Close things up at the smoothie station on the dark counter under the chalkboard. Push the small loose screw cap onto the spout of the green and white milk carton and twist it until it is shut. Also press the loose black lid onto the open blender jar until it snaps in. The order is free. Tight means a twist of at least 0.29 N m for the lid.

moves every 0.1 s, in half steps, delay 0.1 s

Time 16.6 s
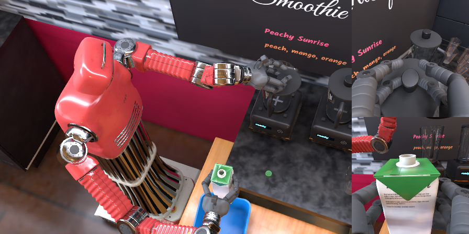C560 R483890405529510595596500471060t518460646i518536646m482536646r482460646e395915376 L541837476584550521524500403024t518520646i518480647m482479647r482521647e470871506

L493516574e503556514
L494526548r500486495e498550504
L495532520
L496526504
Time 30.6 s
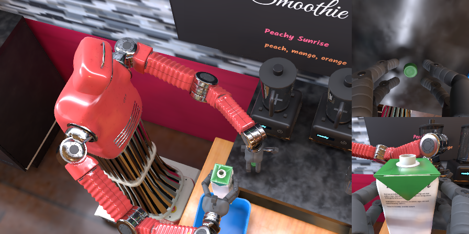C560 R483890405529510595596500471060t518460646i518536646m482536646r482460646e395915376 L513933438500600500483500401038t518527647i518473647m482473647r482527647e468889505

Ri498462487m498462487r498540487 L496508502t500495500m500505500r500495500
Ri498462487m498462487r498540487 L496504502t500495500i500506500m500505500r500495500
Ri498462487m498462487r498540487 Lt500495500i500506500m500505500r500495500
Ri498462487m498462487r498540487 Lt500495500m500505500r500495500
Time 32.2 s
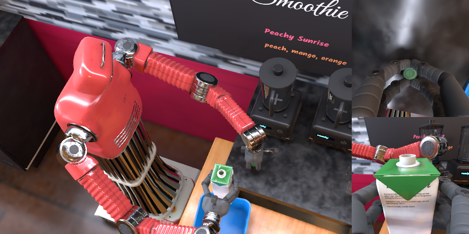C560 R483890405529510595596500471060t518460646i518536646m482536646r482460646e395915376 L513935438500600500483500401000t519505646i518494646m482494645r482506645e468890505

Ri498462487m498462487r498540487 L496470504i500535477m500533479
Ri498462487m498462487r498540487 L494448504m500530480r500469479
Ri498462487m498462487r498540487 L492428505
Ri498462487m498462487r498540488 L487414509500498500500m500531479
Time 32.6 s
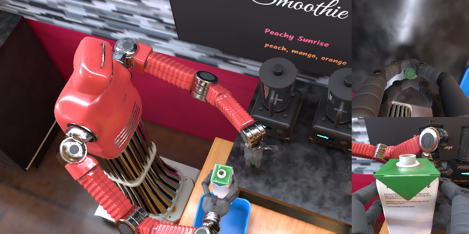C560 R483890405529510595596500471060t518460646i518536646m482536646r482460646e395915376 L512928438500600500483500401000t520503645i518496646m482497645r482505645e468888505

Ri498462487m498462487r498540488 L487404513e510454507
Ri498462487m498462487r498540487 L485398515e510446507
Ri498462487m498462487r498540487 L487396517500498500500e509436509
R501492508i498462487m498462487r498540487 L485398515i500534476e507426515
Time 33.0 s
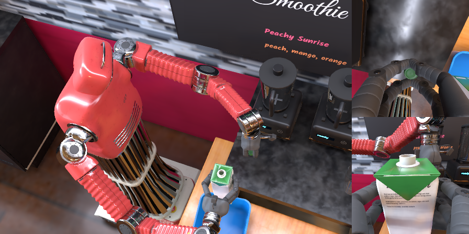C560 R483890405529510595596500471060t518460646i518536646m482536646r482460646e395915376 L510908441500600500484500401000t520502645i518495646m482497645r482505645e470879507

R512494527i498462487m498462487r498540488 L485396515500498500500t498479487e503416514
R524494550i498462487m498462487r498540488e509498509 L485400517e495414510
R533494565i498462487m498462487r498540488e528504530 L487400517500498502500e489412507
R539496571i498462487m498462487r498540488 L487398517e484410505
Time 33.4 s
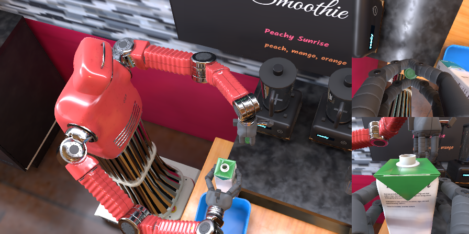C560 R487890412529510595596500471060t518460646i518536646m482536646r482460646e396915377 L508887444500600500485500401000t520502645i518495647m482497645r482506646e471862510

R543496575i498462487m498462487r498540488 L486398523500498500500e479410510
R543494575i498462487m498462487r498540488 L490408531e481422513
R541494575i498462487m498462487r498540488 L495428540e488440525
R541494573i498462487m498462487r498540487 L499452538r500466477e496458528
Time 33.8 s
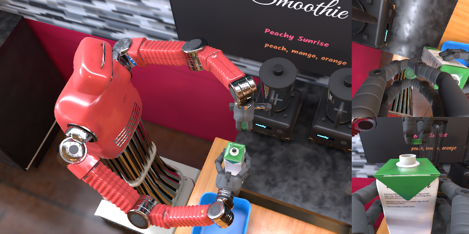C560 R497891428528510595596500472060t518460646i518536646m482536646r482460646e404915386 L506868449500600500486500401000t520501644i518494647m482497645r482506646e467844512

R541498575i498462487m498462487r497540488 L500476524
R541496575i498462487m498462487r497540488
R541496573i497462487m497462487r497540488
R535498563i497462487m497462487r497540488 Li500536474
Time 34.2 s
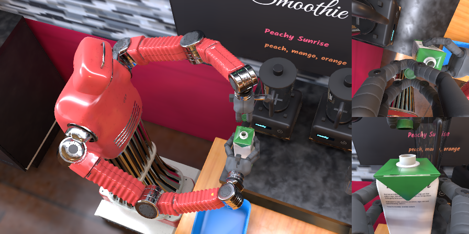C560 R506891444528510595596500472060t518460646i518536646m482536646r482460646e411913395 L506863453500600500486500401000t520500644i518494647m482497645r482506646e466838516

R523506544i497462487m497462487r497540488
R509514521i497462487m497462487r497540488
R500514506i497462487m497462487r497540488
R496508502i497462487m497462487r497540488
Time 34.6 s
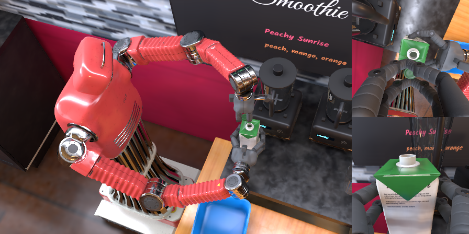C560 R511895452528510595596500471060t518460646i518536646m482536646r482460646e415911401 L506864453500600500486500401000t520498642i518493648m482497645r482506646e466838516

Ri497462487m497462487r497540488 L496496502t499484490
Ri497462487m497462487r497540488
Ri497462487m497462487r497540488
Ri497462487m497462487r497540488
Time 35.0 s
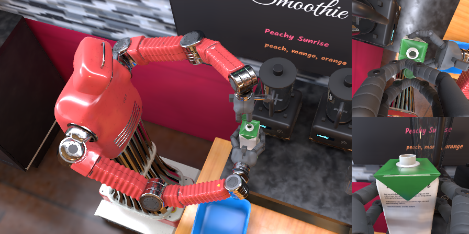C560 R511896452529510595596500471060t518460646i518536646m482536646r482460646e415912402 L506864453500600500486500401000t520498642i518491649m482497645r482506646e466838516

Ri497462487m497462487r497540488 L500502500i500539472
Ri497462487m497462487r497540488 L506520496e502504500
Ri497462487m497462487r497540488 L512534495e504508502
Ri497462487m497462487r497540488 L512536495
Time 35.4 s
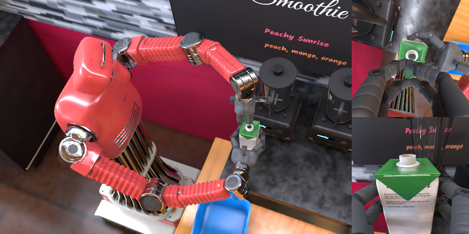C560 R511896452529510595596500471060t518460646i518536646m482536646r482460646e415912402 L507867452500600500486500401000t520498642i518491649m482497645r482506646e466839516

Ri497462487m497462487r497540488 L508534495
Ri497462487m497462487r497540488 L502526498
Ri497462487m497462487r497540488 L500518500
Ri497462487m497462487r497540488 L498506502
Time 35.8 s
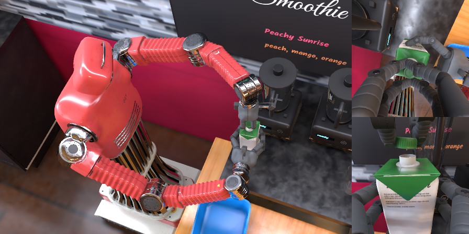C560 R511896452529510595596500471060t518460646i518536646m482536646r482460646e415912402 L510874451500600500486500401000t520498642i518491649m482497645r482506646e468842516

Rt501526495i497462487m497462487r497540488
Ri497462487m497462487r497540488
Ri497462487m497462487r497540488
Ri497462487m497462487r497540487
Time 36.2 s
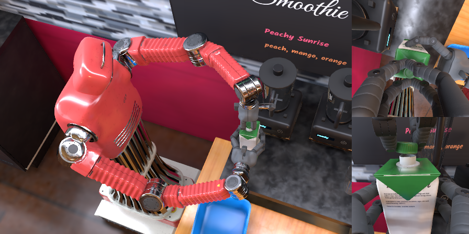C560 R511896452529510595596500471060t519460646i518536646m482536646r482460646e415912402 L510875451500600500486500401000t520498642i518491649m482497645r482506646e469843517

Ri497462487m497462487r497540487 L498500502
Ri497462487m497462487r497540487 L498502500
Ri497462487m497462487r497540487 L498504500
Ri497462487m497462487r497540487 L496506502
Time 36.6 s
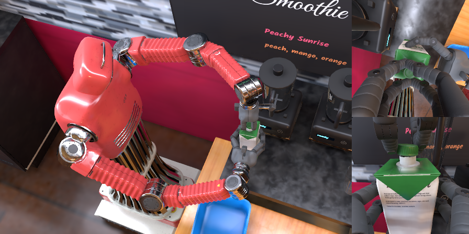C560 R511896452529510595596500471060t519460646i518536646m482536646r482460646e415912402 L510876451500600500486500401000t520498642i518491649m482497645r482506646e469843517

Ri497462487m497462487r497540487 L496506502
Ri497462487m497462487r497540487 L498504502500508500500
Ri497462487m497462487r497540487 L496500502500532500500
Rt500525494i497462487m497462487r497540487 L496502500500560500500
